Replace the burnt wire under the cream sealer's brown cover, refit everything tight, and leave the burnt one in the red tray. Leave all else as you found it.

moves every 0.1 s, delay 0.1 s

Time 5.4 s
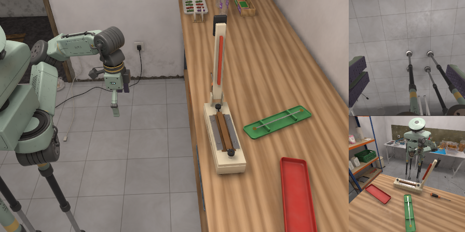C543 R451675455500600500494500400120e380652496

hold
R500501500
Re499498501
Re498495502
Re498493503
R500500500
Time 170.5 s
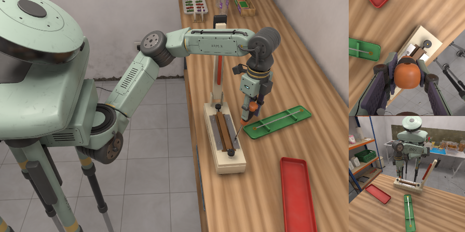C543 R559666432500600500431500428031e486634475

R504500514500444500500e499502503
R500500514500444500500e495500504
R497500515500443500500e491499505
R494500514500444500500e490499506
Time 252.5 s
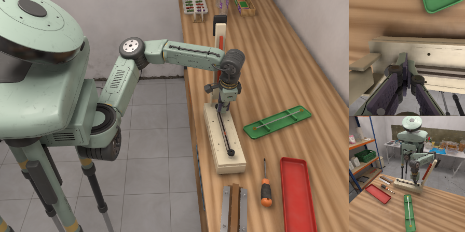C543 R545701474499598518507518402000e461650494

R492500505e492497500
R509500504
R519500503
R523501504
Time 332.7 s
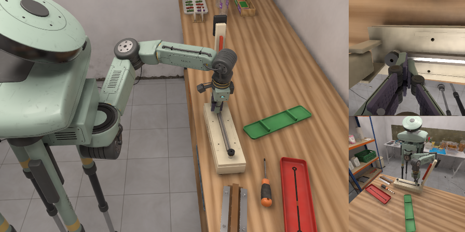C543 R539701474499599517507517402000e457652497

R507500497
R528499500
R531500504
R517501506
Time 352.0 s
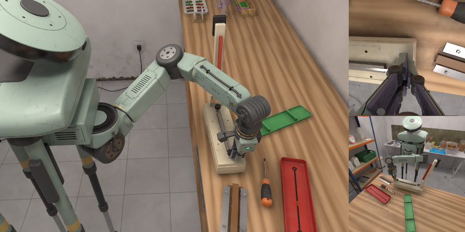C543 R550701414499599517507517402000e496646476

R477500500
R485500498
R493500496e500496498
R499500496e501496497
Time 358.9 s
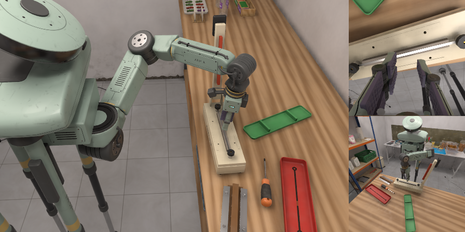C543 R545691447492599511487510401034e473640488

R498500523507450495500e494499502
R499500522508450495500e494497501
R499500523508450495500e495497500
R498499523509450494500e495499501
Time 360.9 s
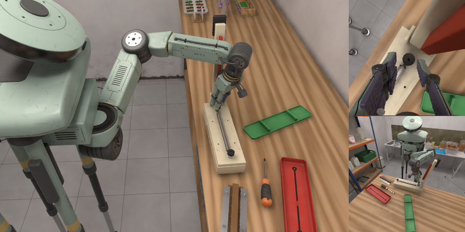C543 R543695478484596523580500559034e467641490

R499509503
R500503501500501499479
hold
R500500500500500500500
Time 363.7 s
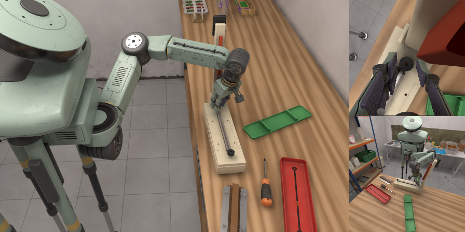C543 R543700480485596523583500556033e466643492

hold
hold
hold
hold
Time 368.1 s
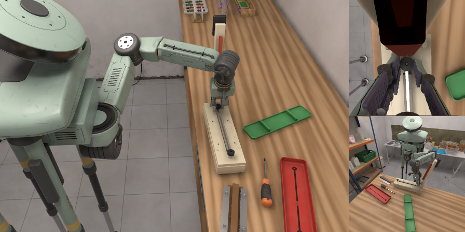C543 R542700479500596528600500503023e458646495

hold
R500498499
R500489496e500492497
R500479490499500500510e502487494
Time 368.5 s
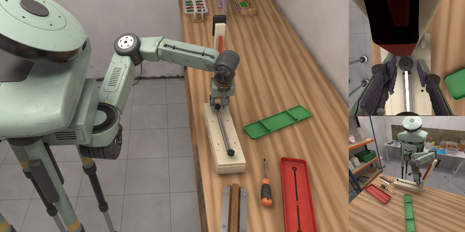C543 R542700479500596528600500502035e458646495

R501479472498501500500e509489493
R502485453497502501500e516489491
R501493441496503501500e522492490
R501499437495503501500e525495490
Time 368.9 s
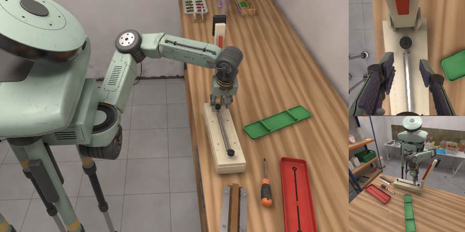C543 R543692467500597526600500500045e462641492

R501501439495503501500e527495488
R501500437495503501500e529495486
R501500437495504501500e533503487
R501500436495504500500e540513486
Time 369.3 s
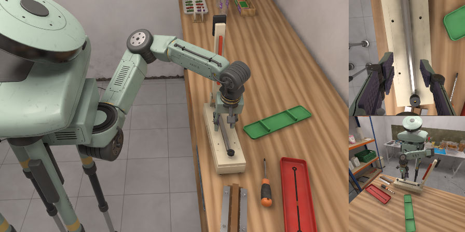C543 R543691440500598519600501496045e474638486

R501501437495503500500e539510482
R501501437494503501500e536501476
R501502437494503500500
R501504438495503500500
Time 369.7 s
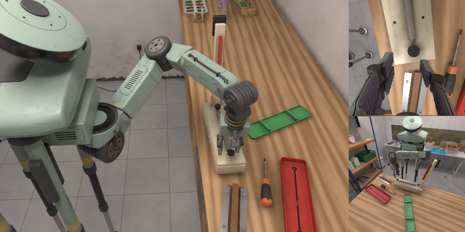C543 R543691412500599512600501490045e491640477

R502509439495503500500
R502513440495504500500e531503467
R501517442495504500500e529504466
R502518446495503499500e526507468
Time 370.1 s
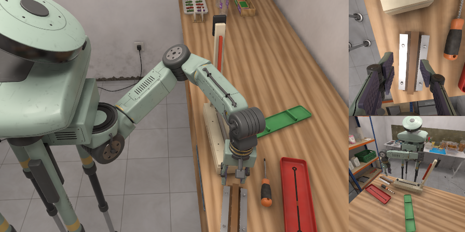C543 R543695384500600506599501485045e505641463

R502516456496502499500e521508473
R501511472497501500500e513506483
R501505487
R501502496
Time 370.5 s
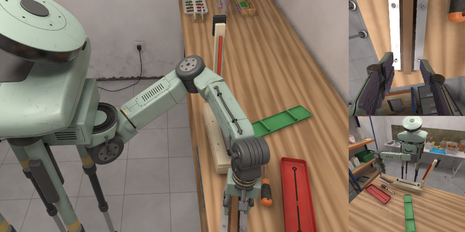C543 R543701366500600501598500482045e515643451

hold
hold
hold
hold
R501506508500500500485
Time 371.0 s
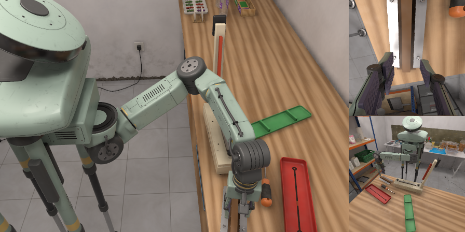C543 R543702364500600500598500482045e515644450

R503513516
R504519523
R504522525
R502521518
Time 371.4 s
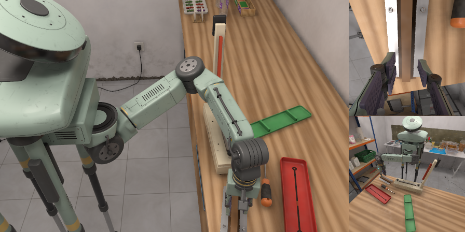C543 R544707371500600500598500482034e514647456

R501517508
R501515503e500504502
R501513501
R500508500
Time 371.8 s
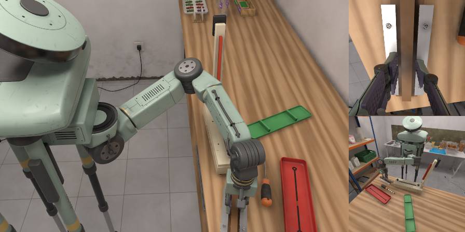C543 R545716376500600500598500482030e513651460

hold
hold
hold
R500500500500501500500
R499500500500501500491
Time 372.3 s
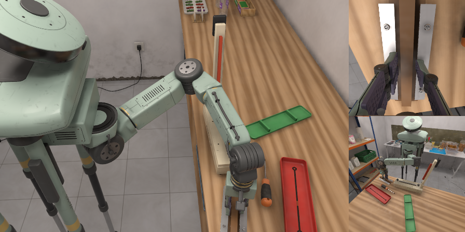C543 R545717376500600500598500482030e513652460

hold
hold
hold
hold
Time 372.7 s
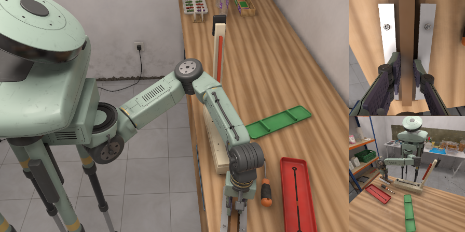C543 R545717376500600500598500481021e513652460

R500503500
R500506500
R500505500
hold
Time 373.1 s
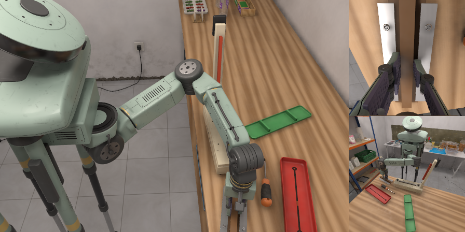C543 R545718376500600500598500481021e513652460

hold
R500503500500500500492
hold
hold
R500503500500500500490
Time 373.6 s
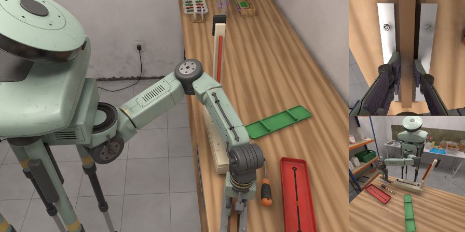C543 R545718376500600500598500481020e513652460

hold
hold
hold
hold
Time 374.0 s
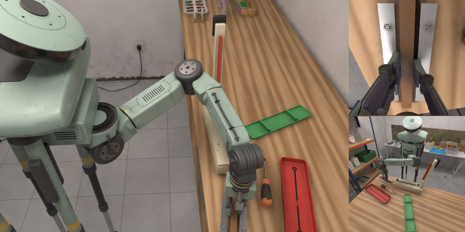C543 R545718376500600500598500481020e513652460

R501501500
R501499500
R500498500
R500496500
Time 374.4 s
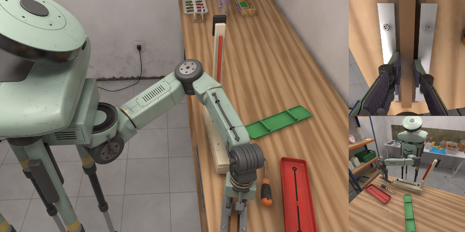C543 R545718376500600500598500481020e513652460

R500496500
R500497500
R500498500
R500498500
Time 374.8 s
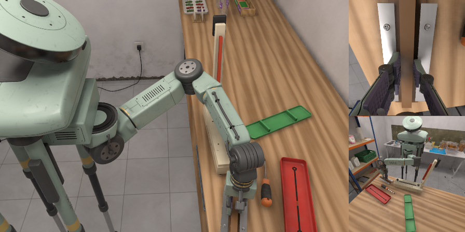C543 R545717376500600500598500481020e513652460

hold
hold
R500491500
R500482500
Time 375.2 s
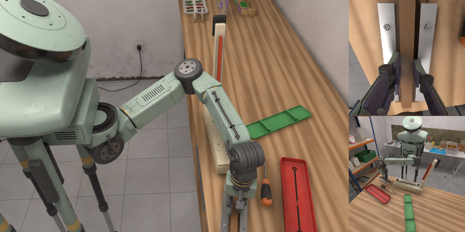C543 R545716376500600500598500481020e513652460

R500475500
R500473500e495486498
R500473502e494485499
R500472505e493488502
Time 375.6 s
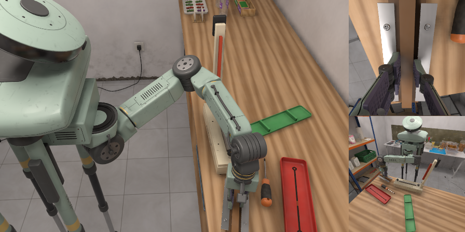C543 R545707376500600500598500481020e511647460

R500467511500499500500e490487505
R500463517500498500500e487487508
R499467526500497500500e483489514
R499475533500497501500e480493519
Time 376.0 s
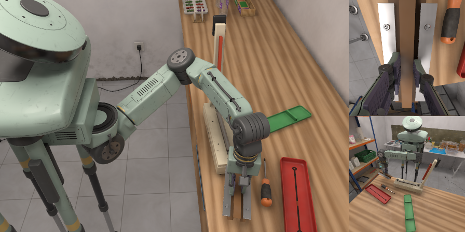C543 R545692380500600500598500482020e507641462

R499486540500496501500e477498524
R499494544501495500500
R499499546501495500500
R499500546500496500500
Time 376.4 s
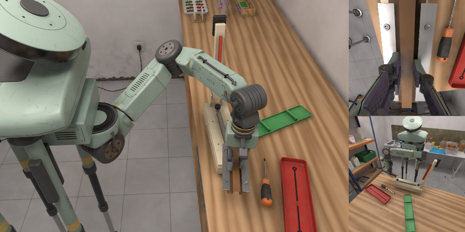C543 R545685397500600500599500488020e497640472

R499501546500496500500
R499501545501496500500e474505520
R499500544501496500500e474504518
R499499546501495500500e474506517
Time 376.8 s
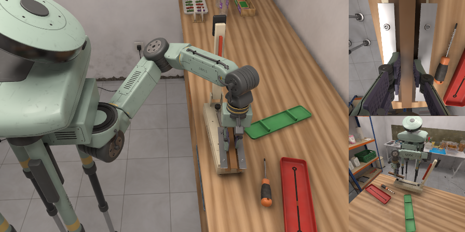C543 R544685417500600499600500495020e485644483

R499500546500495500500e475507516
R499502545500495500500e477508514
R499509541500496500500e480509512
R499517536501497500500
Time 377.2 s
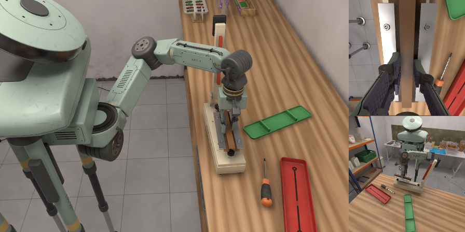C543 R544685437500600499600500502020e474648491

R500521524501498500500
R500522513
R500521505500499500500
R500517501
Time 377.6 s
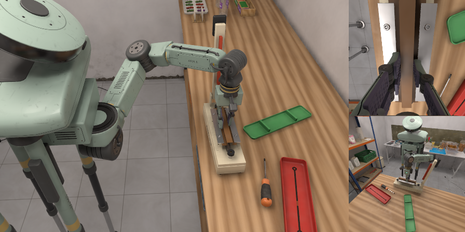C543 R544694449500600500600500505020e469653495

R500509500
hold
hold
R500500500
hold
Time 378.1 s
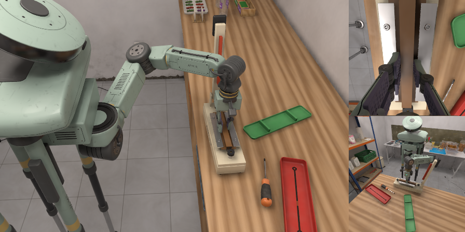C543 R544699449500600500600500506020e468656496

hold
R501500499500499500500
R501501499
R501503500
R500504500
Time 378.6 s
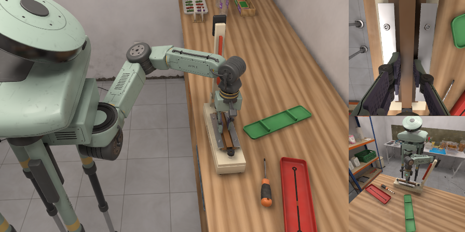C543 R544700449500600500600500507020e469656496

R500504500
R500504500
R500504500
R500503500
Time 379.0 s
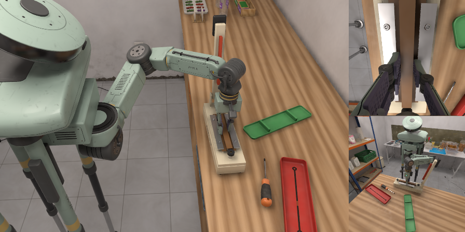C543 R544701449500600500600500507020e469657496

hold
hold
R500500500
hold
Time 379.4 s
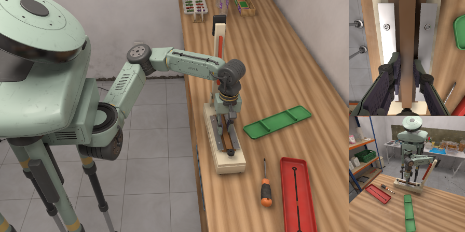C543 R544702449500600500600500507020e469658496

hold
R499500501500499500500
R499500502
R500500502
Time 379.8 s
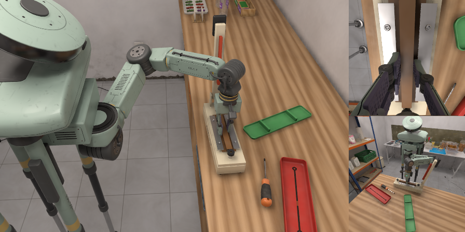C543 R544702449500600500600500508020e468658496

R500500503
R499499503
R499499502
hold
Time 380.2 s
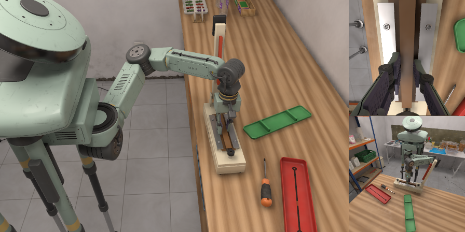C543 R544702450500600500600500508020e468658496

R500500500
hold
R500501500
R500502500
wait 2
